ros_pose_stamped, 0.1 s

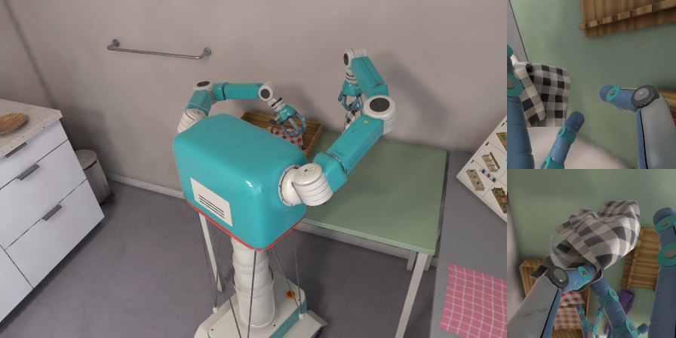R 546 -73 305, 6 5 -100, -94 34 -4, 0, tips 0 -4 122, 76 0 122, 0 6 121, -75 0 122. L 436 99 183, 12 -66 -75, -79 39 -47, 26, tips 0 20 123, 92 0 112, 0 -20 123, -91 0 113. Base. Camera -613 -785 1095, 51 59 -62, 70 -71 -9
right_pose: {position: {x: 0.5464, y: -0.0732, z: 0.3051}, orientation: {x: -0.573, y: 0.819, z: 0.001, w: 0.039}}
right_gripper: {position: 0.0000}
right_thumb: {thumb_x: 0.0000, thumb_y: -0.0044, thumb_z: 0.1223}
right_index: {index_x: 0.0756, index_y: 0.0000, index_z: 0.1218}
right_middle: {middle_x: 0.0000, middle_y: 0.0063, middle_z: 0.1206}
right_ring: {ring_x: -0.0753, ring_y: 0.0000, ring_z: 0.1222}
left_pose: {position: {x: 0.4357, y: 0.0991, z: 0.1826}, orientation: {x: 0.433, y: -0.828, z: 0.340, w: 0.106}}
left_gripper: {position: 0.0260}
left_thumb: {thumb_x: 0.0000, thumb_y: 0.0198, thumb_z: 0.1231}
left_index: {index_x: 0.0920, index_y: 0.0000, index_z: 0.1122}
left_middle: {middle_x: 0.0000, middle_y: -0.0196, middle_z: 0.1228}
left_ring: {ring_x: -0.0910, ring_y: 0.0000, ring_z: 0.1131}
base: {forward: 0.0000, left: 0.0000, turn_left: 0.000}

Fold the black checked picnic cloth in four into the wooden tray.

right_pose: {position: {x: 0.5501, y: -0.0692, z: 0.3036}, orientation: {x: -0.544, y: 0.838, z: 0.006, w: 0.051}}
right_thumb: {thumb_x: 0.0000, thumb_y: 0.0122, thumb_z: 0.1106}
right_index: {index_x: 0.0750, index_y: 0.0000, index_z: 0.1214}
right_middle: {middle_x: 0.0000, middle_y: -0.0137, middle_z: 0.1066}
right_ring: {ring_x: -0.0752, ring_y: 0.0000, ring_z: 0.1223}
left_pose: {position: {x: 0.4368, y: 0.1003, z: 0.1820}, orientation: {x: 0.423, y: -0.837, z: 0.334, w: 0.095}}
left_gripper: {position: 0.0262}
left_thumb: {thumb_x: 0.0000, thumb_y: 0.0199, thumb_z: 0.1231}
left_index: {index_x: 0.0959, index_y: 0.0000, index_z: 0.1083}
left_middle: {middle_x: 0.0000, middle_y: -0.0200, middle_z: 0.1230}
left_ring: {ring_x: -0.0938, ring_y: 0.0000, ring_z: 0.1104}
